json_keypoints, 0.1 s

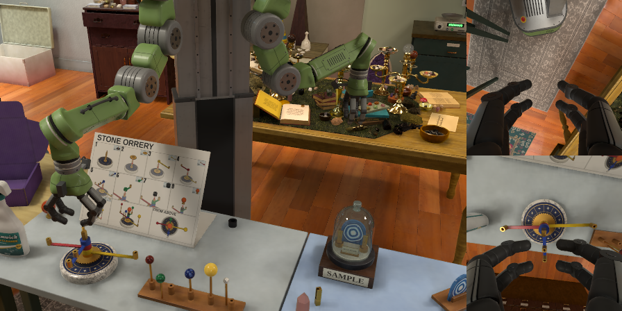R 419 -434 158, 0 0 -100, 38 93 0, 35, tips 18 -26 130, 18 25 130, -18 25 130, -18 -25 130. L 22 479 195, 0 0 -100, -98 18 0, 40, tips 18 28 147, 18 -28 147, -18 -28 147, -18 28 146. Base. Camera 1447 -259 847, -87 19 -46, 21 98 0
{"right": {"points": [419.1, -434.0, 277.9, 409.0, -459.5, 157.9, 429.6, -408.9, 157.8], "thumb": [18.4, -25.7, 130.1], "index": [18.4, 24.9, 130.0], "middle": [-18.4, 25.0, 130.5], "ring": [-18.4, -25.1, 130.4]}, "left": {"points": [22.5, 479.1, 314.9, -7.2, 484.6, 194.9, 52.2, 473.5, 194.9], "thumb": [18.4, 28.5, 147.0], "index": [18.4, -28.0, 146.9], "middle": [-18.4, -27.9, 146.9], "ring": [-18.4, 28.0, 146.1]}, "base": [0.0, 0.0, 0.000]}

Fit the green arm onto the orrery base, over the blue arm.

{"right": {"points": [419.3, -434.6, 276.6, 409.1, -460.0, 156.7, 429.7, -409.4, 156.6], "thumb": [18.4, -25.4, 129.9], "index": [18.4, 24.8, 130.0], "middle": [-18.4, 25.1, 130.4], "ring": [-18.4, -25.6, 130.3]}, "left": {"points": [23.0, 479.0, 315.0, -6.5, 484.4, 195.0, 52.7, 473.3, 195.1], "index": [18.4, -28.5, 146.2], "middle": [-18.4, -28.5, 146.2], "ring": [-18.4, 28.3, 146.2]}, "base": [-2.5, 1.4, -0.011]}
